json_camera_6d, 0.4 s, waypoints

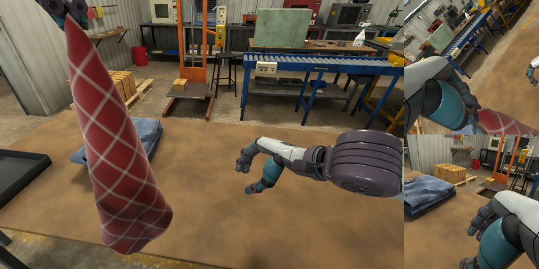R 115 110 500, -45 68 58, -15 -69 70, 42, tips 21 27 153, 30 89 154, 6 89 154. L -176 -160 258, 1 70 71, -60 57 -56, 0, tips 21 -50 154, 31 -62 155, 6 -52 150. Base. Head 9 36. Camera 602, 0 -81 -58
{"right": {"position": [0.115, 0.110, 0.500], "rotation": [-0.881, -0.232, -0.412, -0.146, -0.695, 0.704], "gripper": 0.042, "thumb": [0.021, 0.027, 0.153], "index": [0.030, 0.089, 0.154], "middle": [0.006, 0.089, 0.154]}, "left": {"position": [-0.176, -0.160, 0.258], "rotation": [0.798, 0.424, -0.428, -0.602, 0.572, -0.557], "gripper": 0.000, "thumb": [0.021, -0.050, 0.154], "index": [0.031, -0.062, 0.155], "middle": [0.006, -0.052, 0.150]}, "base": [0.000, 0.000, 0.000], "head": [0.151, 0.620]}

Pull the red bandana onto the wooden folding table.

{"right": {"position": [0.115, 0.110, 0.500], "rotation": [-0.881, -0.232, -0.412, -0.146, -0.695, 0.704], "gripper": 0.042, "thumb": [0.021, 0.027, 0.153], "index": [0.030, 0.089, 0.154], "middle": [0.006, 0.089, 0.154]}, "left": {"position": [-0.176, -0.160, 0.258], "rotation": [0.799, 0.424, -0.427, -0.602, 0.572, -0.558], "gripper": 0.000, "thumb": [0.026, -0.088, 0.135], "index": [0.028, -0.036, 0.142], "middle": [0.007, -0.048, 0.148]}, "base": [0.000, 0.000, 0.000], "head": [0.153, 0.622]}
